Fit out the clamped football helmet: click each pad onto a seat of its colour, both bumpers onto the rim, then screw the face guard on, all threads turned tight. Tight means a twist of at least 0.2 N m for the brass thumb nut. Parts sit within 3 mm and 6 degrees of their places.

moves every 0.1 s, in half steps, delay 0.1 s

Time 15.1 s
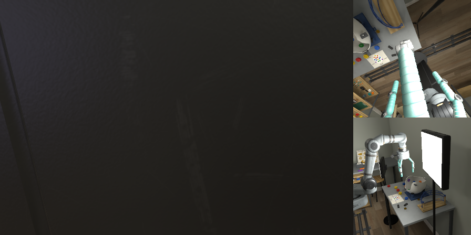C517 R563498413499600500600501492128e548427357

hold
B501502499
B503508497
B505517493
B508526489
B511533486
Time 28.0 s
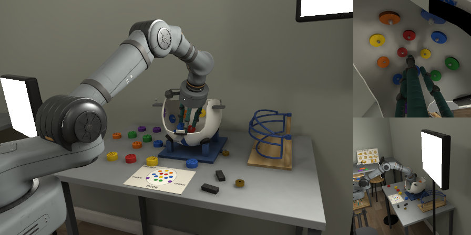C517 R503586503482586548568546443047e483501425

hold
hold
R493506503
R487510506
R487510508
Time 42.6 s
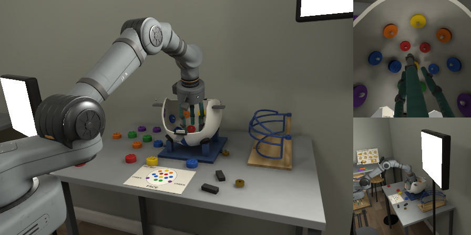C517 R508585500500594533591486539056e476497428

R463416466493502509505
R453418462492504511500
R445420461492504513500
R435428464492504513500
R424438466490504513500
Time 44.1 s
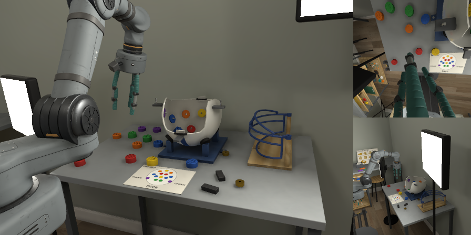C517 R449557482475596511594522526061e450476419

R408546496491504509500
R410548494491504509500
R412550492491504509500
R414554493491504509500
R416560493491504509500
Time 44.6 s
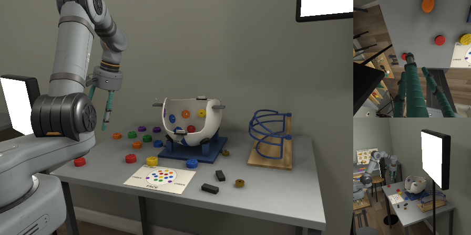C517 R421571481466594502593533519061e440478426

R422562494491504509500
R436562496493504509500
R452560497495504507500
R468548497495502505500
R482534497497502504500
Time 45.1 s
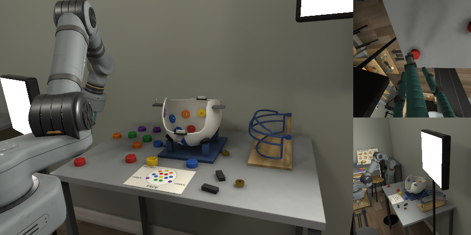C517 R401588480459591495590541512061e433485437

R494518499
hold
hold
hold
R494516501
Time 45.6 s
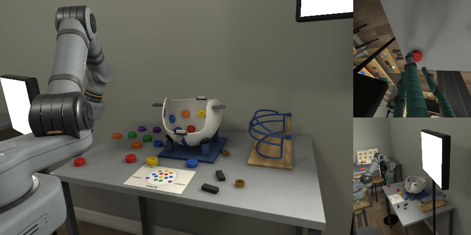C517 R399593479458590494590543511061e432487439

R490532500
R490536498
R492532499
R494526499
R496518499
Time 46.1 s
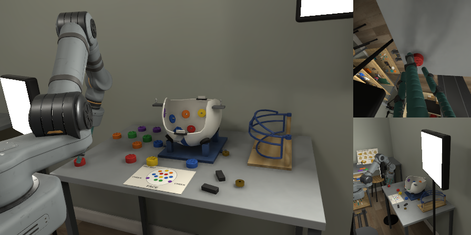C517 R397600479458591494590543511061e431491442

R498510500
R500506500500500500481
R500504500
hold
hold
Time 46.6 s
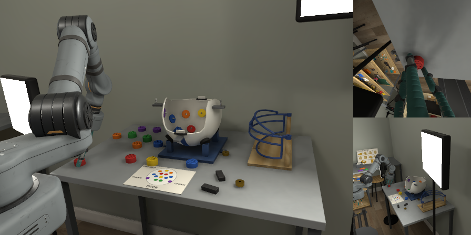C517 R396603479458591494590543511054e430493444

hold
R500500500
hold
R500498500500500500505
R504484501
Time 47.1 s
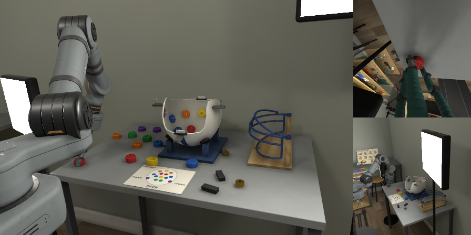C517 R396603479458591494590543511048e430493444

R512464500502502498500
R528448500505504495500
R546438501505504493500
R565436500505504491500
R577438500507504491500
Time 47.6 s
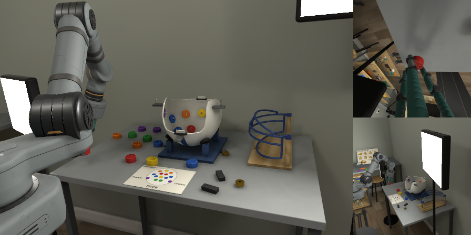C517 R404591480462592499592538510048e433485437

R585440499507504491500
R591444498507504491500
R593450498507506491500
R593452498507506491500
R594454496508504489500
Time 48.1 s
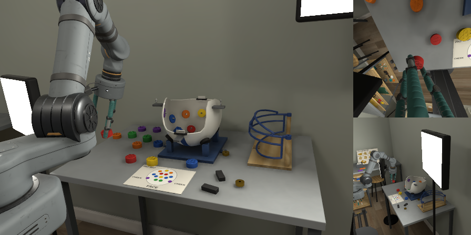C517 R428575479470595508595530508048e442476423

R596458495508504489500
R596460495507506491500
R596464493507506491500
R600468493510506489500
R600474495510506489500
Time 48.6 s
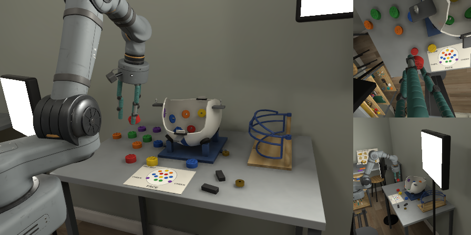C517 R455564477479596517598521505048e451473412

R603480500510506487500
R605488504510506487500
R603500516510506487500
R597512529510506487500
R590526544512506488500
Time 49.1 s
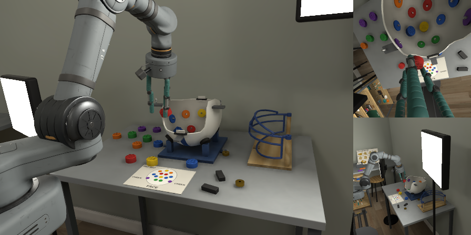C517 R483561478490596527600509501048e460474409

R580534557512506488500
R569542567510508487500
R557548574510508487500
R549556576510508489500
R545558574512506490500
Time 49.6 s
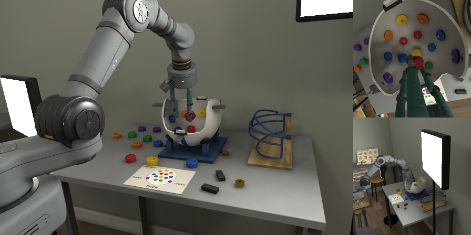C517 R503572494502594535600499496048e470485420

R543558565510506489500
R534552552507506491500
R527542537507504493500
R519530523
R508516511502502498500
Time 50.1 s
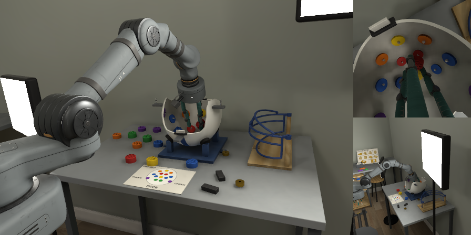C517 R514586508510591540599493491048e475498431

hold
hold
hold
hold
hold
R504506503
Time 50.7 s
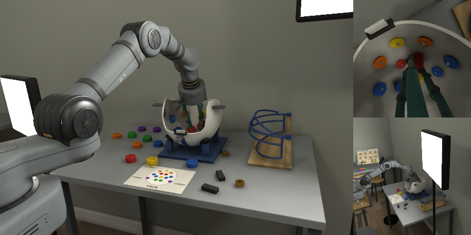C517 R514587509511591541599492490048e475500432

R509512505
R509512505
R508508503
R504506503
R504508503
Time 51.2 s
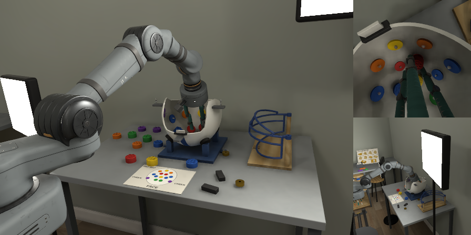C517 R516589509511591540599493490048e477503434

R504508503
R504506503
R504504501
hold
hold
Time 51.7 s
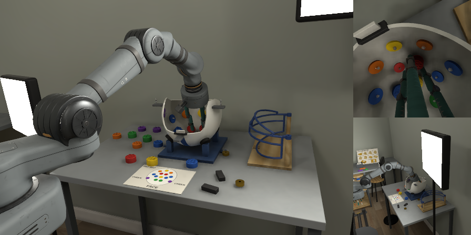C517 R517590510511591541599493490048e477505434

R506510501500500500490
R510516502
R514524502
R518532503498502502500
hold
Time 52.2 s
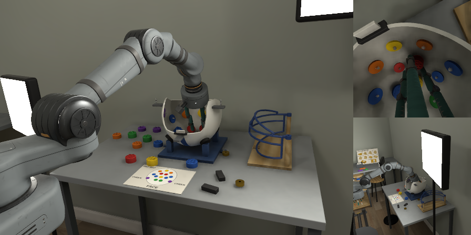C517 R517590510511590541599493490047e478505434

hold
R510520502
R504510501498500500505
R502504500
R500500500
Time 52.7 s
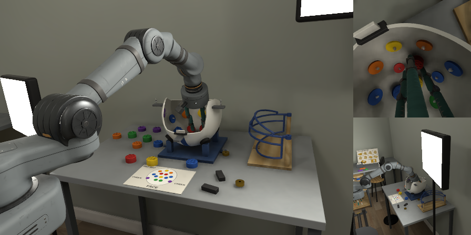C517 R517591510511591541599492490047e477505434

hold
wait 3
R500500500500500500510
R500498500500500500509
R499492496
R495486493
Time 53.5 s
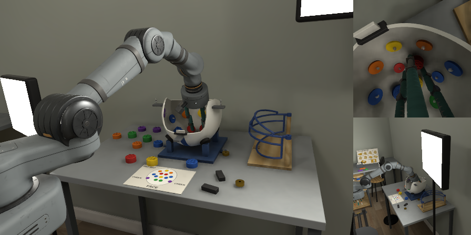C517 R517590510511590541599493490052e477504434

R492476489
R486464484
R482448473494498501500
R475436464490498500500
R468426457488496500500
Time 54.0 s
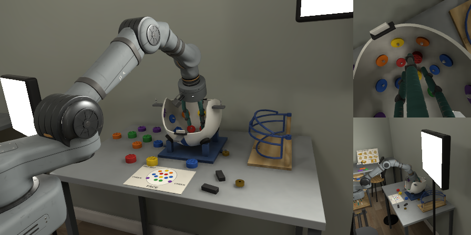C517 R514582506511591540599492491057e475497430

R461422449486494500504
R456422445484494500500
R450426444484496500500
R440434446484496502500
R427444450482494501500
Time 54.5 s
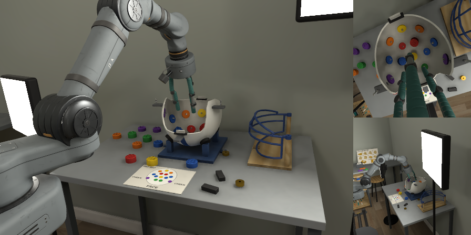C517 R503561493510595530599491496061e465482421

R415460461480494499500e453476487
R406476469480494499500
R403502475480496499500
R401526483480496499500
R411550488480496501500
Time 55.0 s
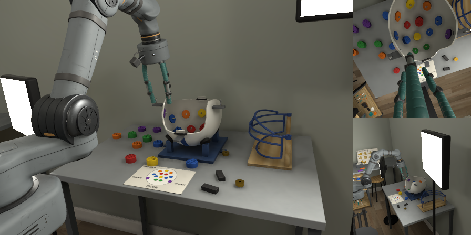C517 R480552482510598515599489502061e451475417

R423566490482496501500
R432578492482496499500
R436582492484494500500
R442586493484496502500
R449586490486496502500
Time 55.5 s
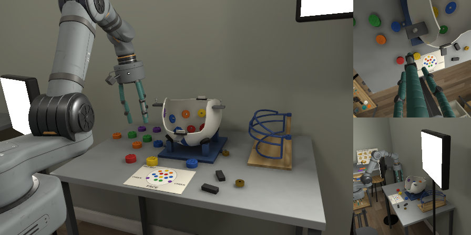C517 R459570480511599498599490508061e442477427

R461582492488496500500
R473574492490496500500
R484556496494498501500
R494540497496498501500
R498520498
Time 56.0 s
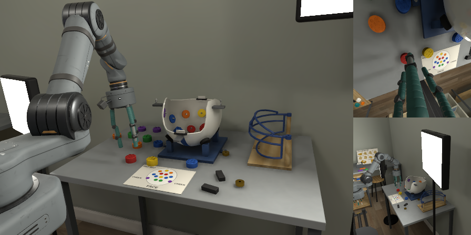C517 R450591478510599486599491512061e438486439

R500506500500500500500
R500498500
hold
hold
hold
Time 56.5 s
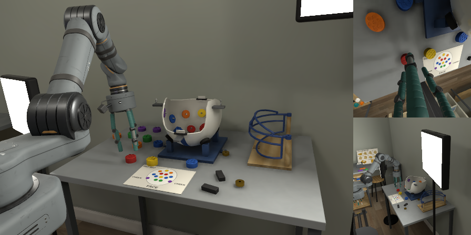C517 R450594478510598486599492513061e438487440

R500516498
R503532496
R502538498
R502534498
R500526498
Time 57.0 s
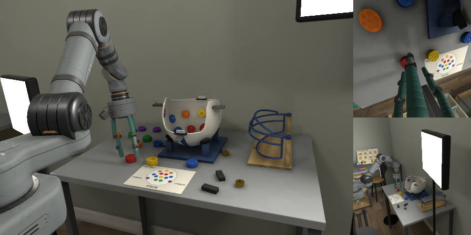C517 R450600477510598485599492513061e438490442

R500518498
R500510500
R502506500500500500482
R502504500
hold
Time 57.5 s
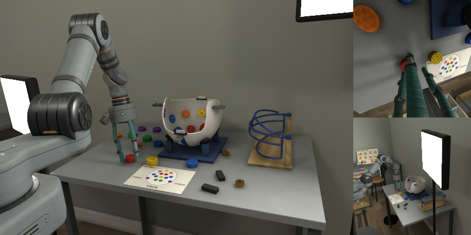C517 R450604477510598485599492513061e438492444

R500502500
hold
hold
R500500498500500500495
hold
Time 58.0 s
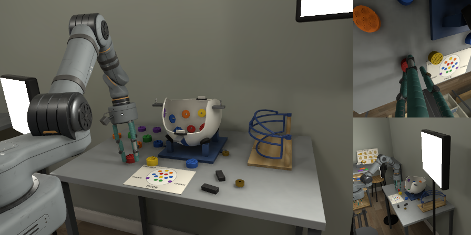C517 R450604477510598485599492513047e439492444

hold
hold
R500484502
R502462502502500500500
R508442501508500501500
R520428499510502502500
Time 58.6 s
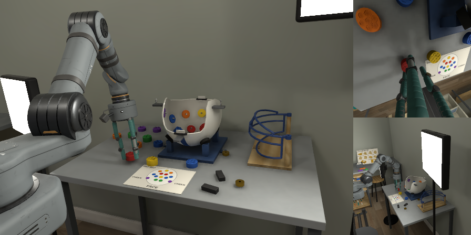C517 R450602477510598486599492513047e438490442

R535416497512502504500
R545414497514502504500
R553416496514502504500
R559418495514502504500
R566424494514504504500
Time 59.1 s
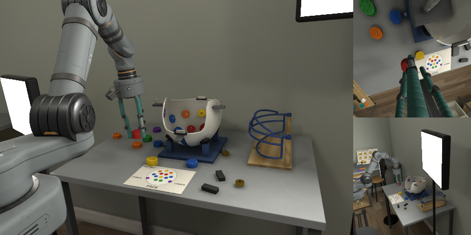C517 R459580477508600498599493511047e444478426

R572430495516504502500
R579438500516504502500
R584450507516504504500
R588470522517504505500
R587490538520504503500
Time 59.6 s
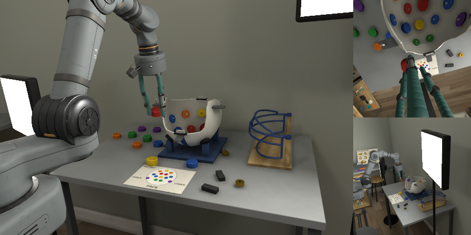C517 R480559476504599514600495506047e454474413

R579516555520504503500
R565538567520502503500
R554554571518504503500
R546562572518504503500
R538568569518504503500
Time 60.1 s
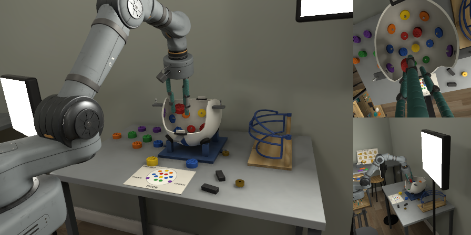C517 R500565490500596529600499502047e468484420

R535572564518504503500
R530570557517502505500
R523564548517502505500
R515552535516502504500
R507538523511500506500
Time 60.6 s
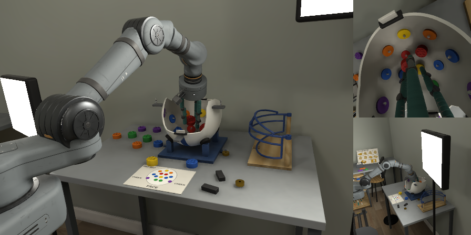C517 R509582505497591542600503500047e479499429

R500520512
R499508504502500500500
hold
R498498500
R498500502
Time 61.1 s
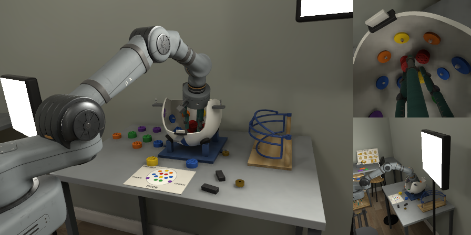C517 R511588509495588548600505500047e481504429

R497506506
R496510510
R496510510
R497510508
R499508506
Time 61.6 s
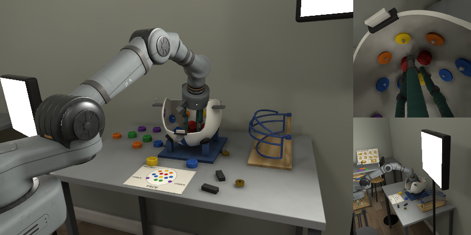C517 R511590511495588548600505500047e481505431

R499506506
R499506506
R499506506
R500504502
hold
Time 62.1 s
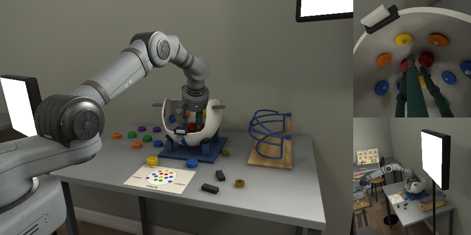C517 R510592512495588548600506500047e481507432

hold
R495510505500500500490
R490518511498500500500
R485526516
R483534520494498501500
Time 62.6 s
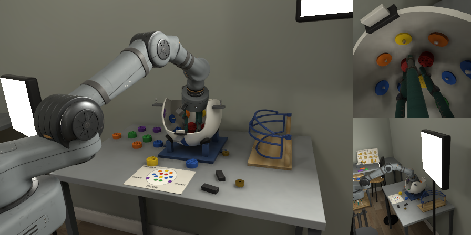C517 R510592512495587548600505500047e481507432

R483534520
R483530516
R490518511498500500500
R495508503500500500505
R500502500
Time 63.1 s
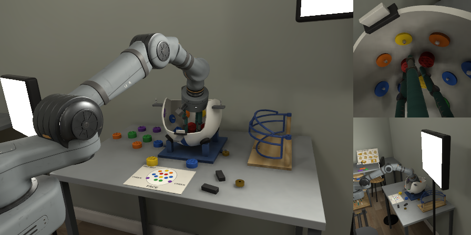C517 R510592512495588548600505500047e481508433

R500496498
R500496498502500500500
hold
hold
hold
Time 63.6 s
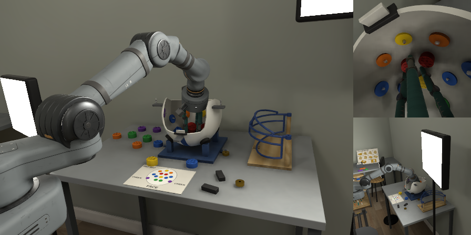C517 R510592512495587548600505500047e481507432

hold
R500498500500500500510
hold
R501494496
R502488490
R502476486
R500464484500502502500
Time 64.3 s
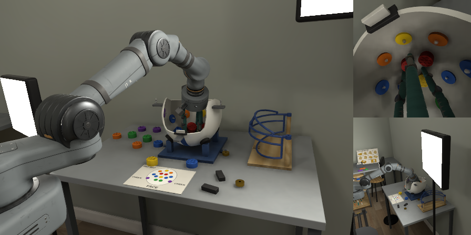C517 R510591512495588548600505500057e481506431

R495450483497508506500
R488434486497514508500
R483416489496518512500
R481406493498520516504
R476404498499520520500
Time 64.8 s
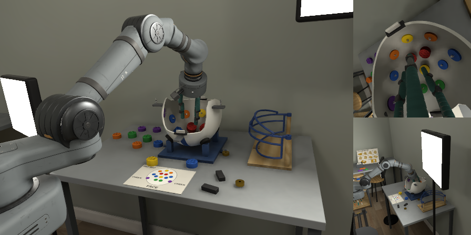C517 R508575508495588547599511490057e477496427

R467408503499520520500
R456414509499520520500
R441422515499522522500
R428438523498522524500
R419456528498522524500
